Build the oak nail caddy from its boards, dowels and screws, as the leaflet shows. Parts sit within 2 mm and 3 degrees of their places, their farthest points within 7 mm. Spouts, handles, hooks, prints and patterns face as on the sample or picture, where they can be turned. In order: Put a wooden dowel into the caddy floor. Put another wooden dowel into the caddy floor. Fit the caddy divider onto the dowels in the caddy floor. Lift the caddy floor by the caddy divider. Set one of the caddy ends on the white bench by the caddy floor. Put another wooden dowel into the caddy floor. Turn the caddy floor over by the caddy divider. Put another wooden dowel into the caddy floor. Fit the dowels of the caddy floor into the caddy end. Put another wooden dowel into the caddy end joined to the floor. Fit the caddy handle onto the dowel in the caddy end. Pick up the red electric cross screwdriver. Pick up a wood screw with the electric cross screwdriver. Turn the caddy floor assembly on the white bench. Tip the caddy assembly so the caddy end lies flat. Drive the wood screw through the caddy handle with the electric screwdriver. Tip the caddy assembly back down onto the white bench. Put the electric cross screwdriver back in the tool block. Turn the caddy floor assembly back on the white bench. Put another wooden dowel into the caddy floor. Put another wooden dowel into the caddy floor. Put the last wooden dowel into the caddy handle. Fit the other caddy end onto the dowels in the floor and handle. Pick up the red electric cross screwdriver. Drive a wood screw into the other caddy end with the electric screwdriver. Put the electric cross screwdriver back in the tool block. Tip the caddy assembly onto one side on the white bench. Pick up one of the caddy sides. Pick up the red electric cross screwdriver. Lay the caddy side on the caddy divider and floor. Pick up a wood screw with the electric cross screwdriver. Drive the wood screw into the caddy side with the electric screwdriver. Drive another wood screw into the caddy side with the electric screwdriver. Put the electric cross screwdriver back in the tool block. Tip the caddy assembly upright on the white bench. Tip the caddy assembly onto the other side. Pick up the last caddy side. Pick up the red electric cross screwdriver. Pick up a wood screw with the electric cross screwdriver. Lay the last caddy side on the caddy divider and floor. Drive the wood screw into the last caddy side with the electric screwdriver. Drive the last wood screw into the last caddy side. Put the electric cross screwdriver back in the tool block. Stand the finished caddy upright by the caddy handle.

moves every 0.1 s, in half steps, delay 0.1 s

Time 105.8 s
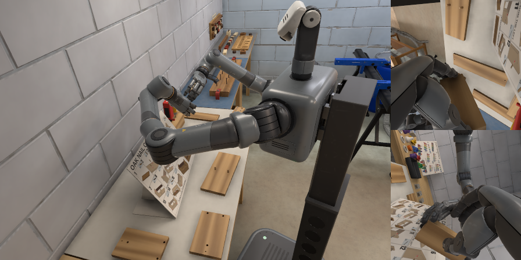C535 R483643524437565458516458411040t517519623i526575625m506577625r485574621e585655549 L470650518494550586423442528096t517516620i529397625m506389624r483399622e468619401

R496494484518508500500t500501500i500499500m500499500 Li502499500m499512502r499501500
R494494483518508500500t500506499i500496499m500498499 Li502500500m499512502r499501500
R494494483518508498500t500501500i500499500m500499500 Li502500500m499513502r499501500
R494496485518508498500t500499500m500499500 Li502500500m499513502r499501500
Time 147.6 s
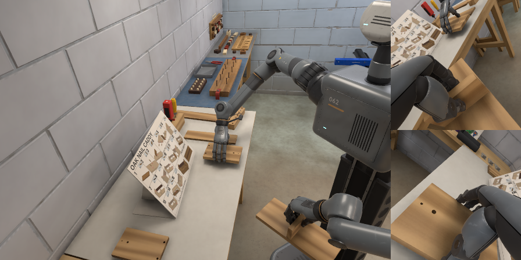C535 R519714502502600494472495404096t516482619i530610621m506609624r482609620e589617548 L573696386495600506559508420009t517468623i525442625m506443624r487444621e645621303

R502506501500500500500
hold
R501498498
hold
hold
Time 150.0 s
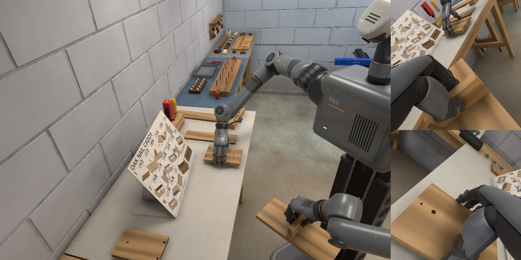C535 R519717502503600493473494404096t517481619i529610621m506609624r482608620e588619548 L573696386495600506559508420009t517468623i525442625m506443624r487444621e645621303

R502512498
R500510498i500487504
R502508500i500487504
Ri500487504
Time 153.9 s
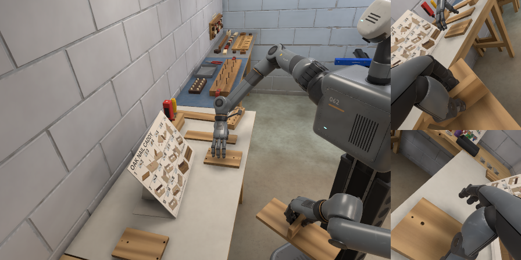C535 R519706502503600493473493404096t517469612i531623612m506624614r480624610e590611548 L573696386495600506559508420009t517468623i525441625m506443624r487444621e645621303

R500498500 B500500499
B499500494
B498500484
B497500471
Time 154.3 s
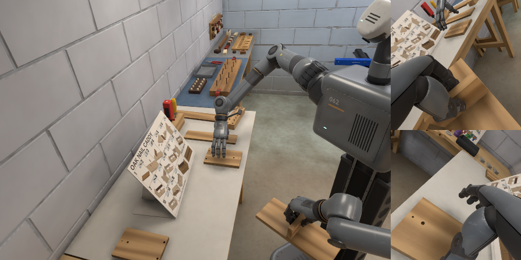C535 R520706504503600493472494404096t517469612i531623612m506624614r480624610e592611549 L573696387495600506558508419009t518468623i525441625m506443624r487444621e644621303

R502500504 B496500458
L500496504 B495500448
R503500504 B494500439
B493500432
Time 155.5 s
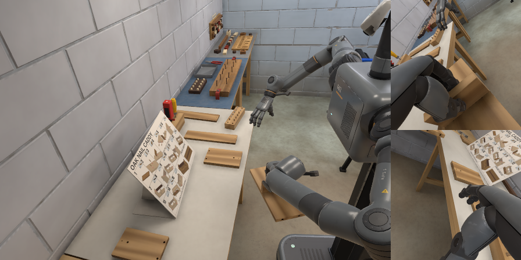C535 R588706562498600492423493436096t517469612i531623612m506624614r480624610e673611559 L566696435499600508503508400009t517468623i525441625m506443624r487444621e578621326

B493500441
B494500451
R499500499 B496500461
L499498496 B497500474
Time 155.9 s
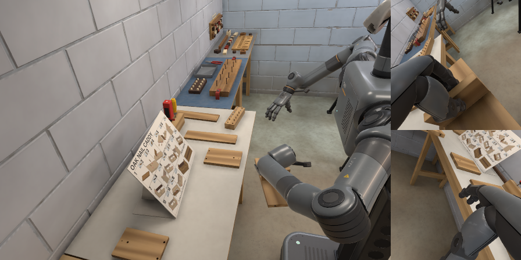C535 R608706568497600493415493447096t517469612i531623612m506624614r480624610e690611554 L569696446500600508489508401009t518468623i525441625m506443624r487444621e567621335

B498500486
R496498499
hold
hold
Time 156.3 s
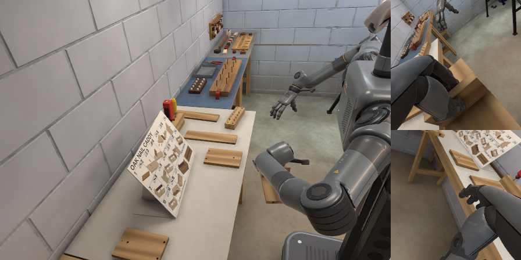C535 R614706570496600493413493451096t517469612i531623612m506624614r480624610e697611552 L570696449500600508485508401009t517468623i525441625m506443624r487444621e562621339

hold
hold
L495496496503498503500
L491494492507496504500
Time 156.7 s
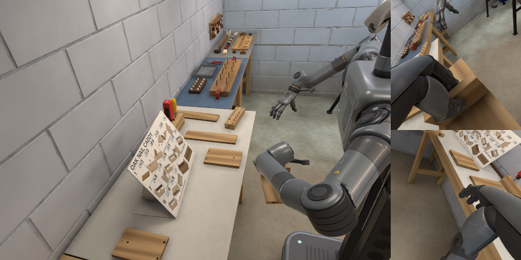C535 R613706570496600493413493451096t517469612i531623612m506624614r480624610e696611552 L569696448500600509486509401009t518468623i525441625m506443624r487444621e563621339

L482490484512492505500
L473486476518488507500t507452471i497531483
L467484471525484508500
L462484470528482511500
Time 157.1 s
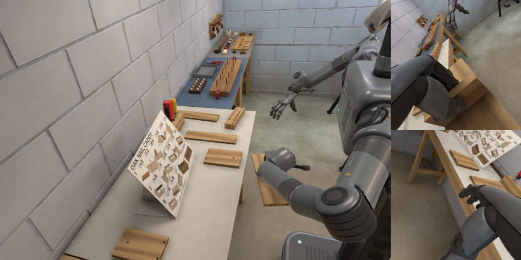C535 R613706570497600493413493450096t517469612i531623612m506624614r480624610e696611552 L565694445495598519492519402009t517468623i525441625m506443624r487444621e568618334

L463486473524484513500
L469490478519486511500
R502500501 L470490479521486510500
L467490477522486511500e596566472
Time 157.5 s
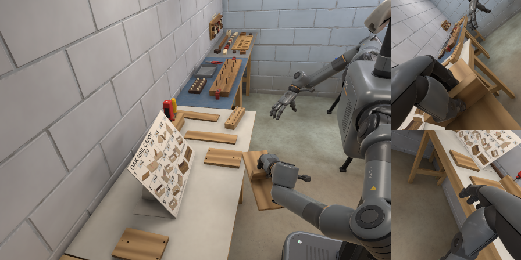C535 R613706570496600493413493451096t517469612i531623612m506624614r480624610e696611552 L556691440484592536502537407009t517468623i525442625m506443624r487444621e588625322

L465488473524484513500e606572481
L464486471526482512500e610578495
L461486469526480512500
R498500499 L458488469528480514500
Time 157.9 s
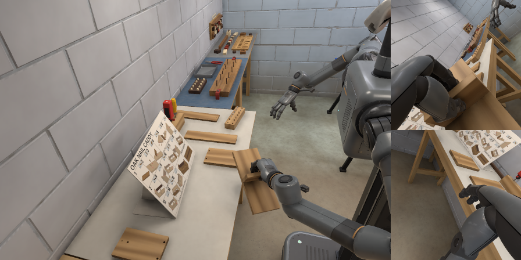C535 R614706570496600493413493451096t517469612i531623612m506624614r480624610e696611552 L547688434471582550510554417009t517468623i525442625m506443624r487444621e611640321

R500500500 L457486470528480514500
L458486472528480514500
L460486473526482512500
L460488473526482512500
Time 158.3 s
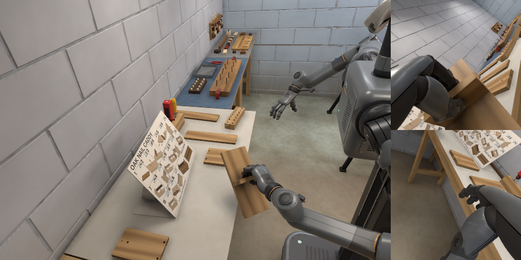C535 R613706570497600493413493450096t517469612i531623612m506624614r480624610e696611552 L538686428457569559515570430009t517468623i525442625m506443624r487444621e626653327

L458488472529482512500
L458488472529480512500
L459486475528480514500
L460486476528480514500
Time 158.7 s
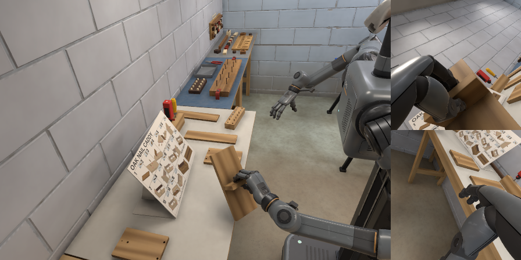C535 R613706570497600493413493450096t517469612i531623612m506624614r480624610e696611552 L527682421441549565517586451009t517468623i525442625m506443624r487444621e637668344

L459486475526482512500
L459486475526482512500
L460488476526482512500
L466496478525484511500
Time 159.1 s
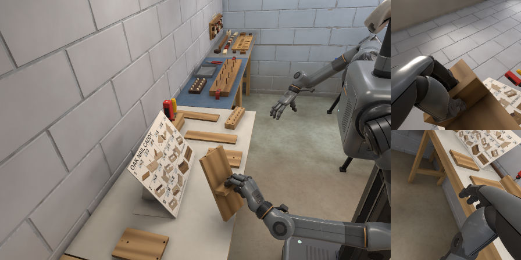C535 R613706570497600493413493451096t517469612i531623612m506624614r480624610e696611552 L518679416429530564514595472009t517468623i525442625m506443624r487444621e637676358

L473506482519486509500
L482516490513490506500
L491522495
L497520497502498501500
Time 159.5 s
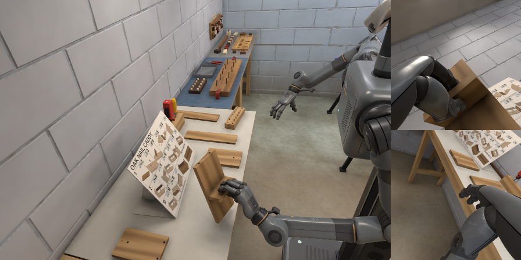C535 R613706570497600493413493451096t517469612i531623612m506624614r480624610e696611552 L513683413423520561511598482009t517468623i525442625m506443624r487444621e635679366

L498512499
L500506500502500501500
hold
hold
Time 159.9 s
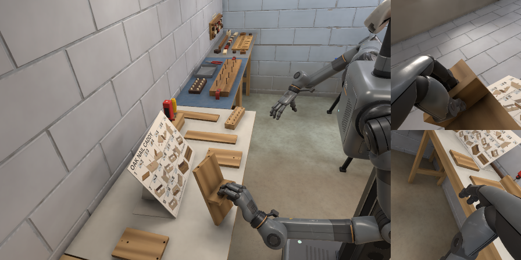C535 R613706570497600493413493451096t517469612i531623612m506624614r480624610e696611552 L513685413423519561511598483009t517468623i525442625m506443624r487444621e634680366

hold
hold
L503496500
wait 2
E501500
E514500
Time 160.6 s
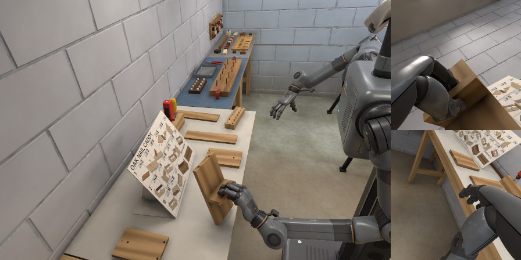C535 R613706570497600493413493450096t517469612i531623612m506624614r480624610e696611552 L513684413423519561511598483009t517468623i525442625m506443624r487444621e634680366

E541500
E573500
E597500
E602500
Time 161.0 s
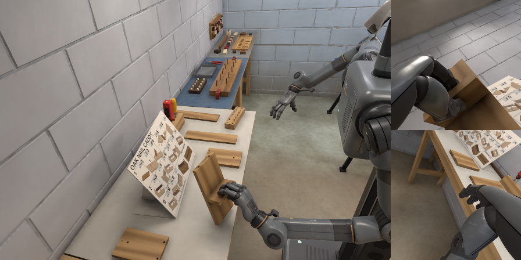C535 R613706570497600493413493450096t517469612i531623612m506624614r480624610e696611552 L513684413423519561511598483009t517468623i525442625m506443624r487444621e634680366

E587500
E556500
hold
hold
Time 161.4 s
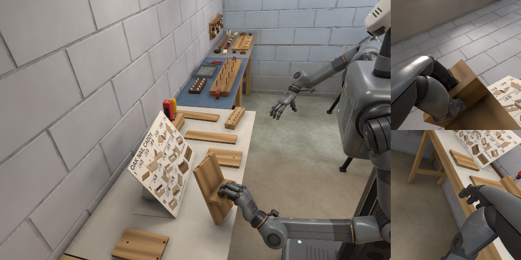C535 R613706570497600493413493450096t517469612i531623612m506624614r480624610e696611552 L513684413423519561511598483009t517468623i525442625m506443624r487444621e634680366

hold
hold
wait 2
L502500499501500502500
L502502499
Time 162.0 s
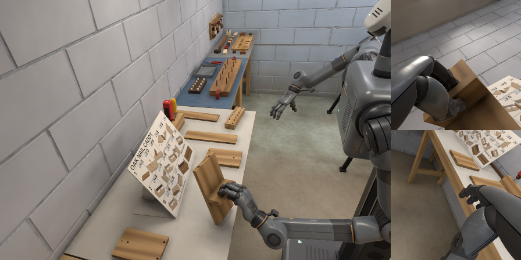C535 R613706570497600493413493450096t517469612i531623612m506624614r480624610e696611552 L513685413423519561511598483009t517468623i525442625m506443624r487444621e634680366

L500506500499502504500
L498510501497502505500
L498512499497502505500
L499512498
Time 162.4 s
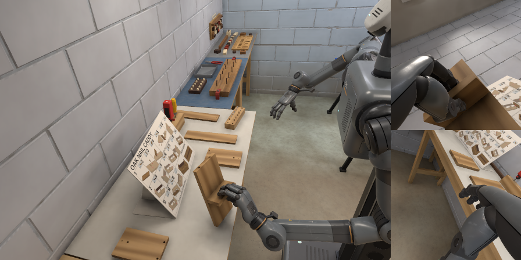C535 R613706570497600493413493450096t517469612i531623612m506624614r480624610e696611552 L513686413423518561509598482009t517468623i525442625m506443624r487444621e633680366

L502510499
L502506501501500502500
L500504500
L500504500
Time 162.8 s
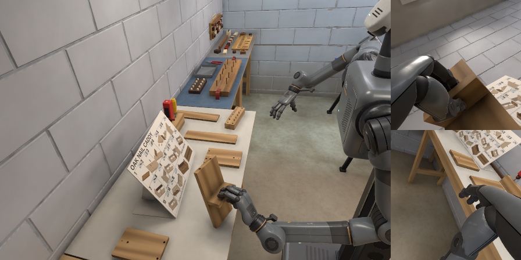C535 R613706570496600493413493451096t517469612i531623612m506624614r480624610e696611552 L513689413423517562507598481009t517468623i525442625m506443624r487444621e632680366

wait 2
Rt500501501i500499501m500499500
Rt500504503i500495504m500485503r501492503
Rt500510506i499489508m500445496r504459506
Rt500515508i498485509m500429477r506425482
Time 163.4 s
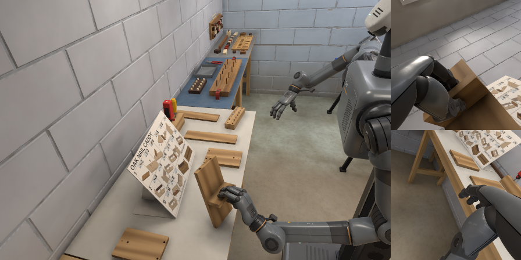C535 R614706570496600493413493450096t517471614i531621615m506615616r481619612e696611552 L513689413423517562507598481009t517467623i525441625m506443624r487444621e632680367

Rt500514507i499486507m500441462r506429458
Rr503459452
hold
Ri500499501m500498493
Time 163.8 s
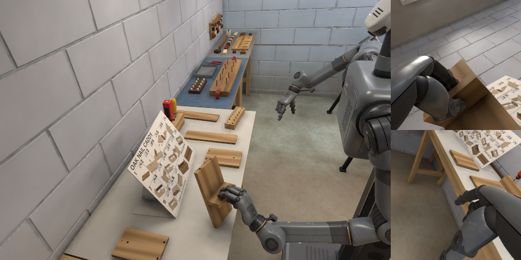C535 R614706570496600493413493451072t517487622i529606623m506546581r487541572e696611552 L513689413423517562507598481009t517467623i525441625m506443624r487444621e632680367

Rm500498495
Rm500499496
hold
hold
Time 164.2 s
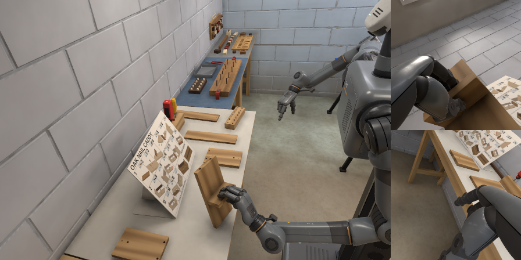C535 R614706570496600493413493451071t517487622i529605624m506544575r487540567e696611552 L513689413423517562507598481009t517467623i525441625m506443624r487444621e632680367

R492500500500502500500t500509502i500498501
R480498502500504500500t499514502i499493501
R464498505502506499500t500517498i499489501
R447498505501510498500t500513494i499488500
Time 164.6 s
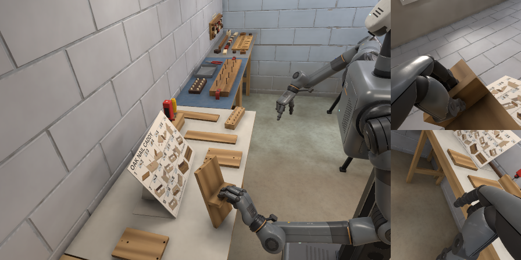C535 R611706570496600493412493452058t517497624i528600625m506544575r487540567e695611553 L513689413423517562507598481009t517467623i525441625m506443624r487444621e632680367

R431496508501512498500t500511488i499489495
R423496508502512499500t500512486i499488489
R421496509502514499500t500511490i499488485
R421496509504514499500t500511495i499489489
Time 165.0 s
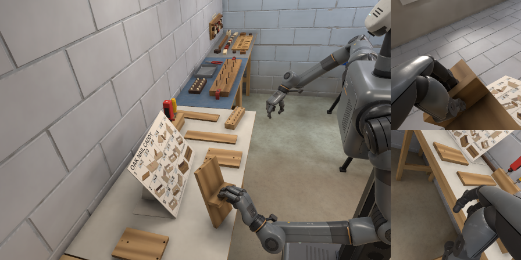C535 R596705572497600494408495460033t517514611i527583618m506544575r487540567e686611558 L513689413423517562507598481009t517467623i525441625m506443624r487444621e632680367

R421496509504514499500t500509498i499490494
R421496507502514499500t500512499i499490498
R421496507502514499500t500509500i499489500
R419494508502514501500t500497500i500499500
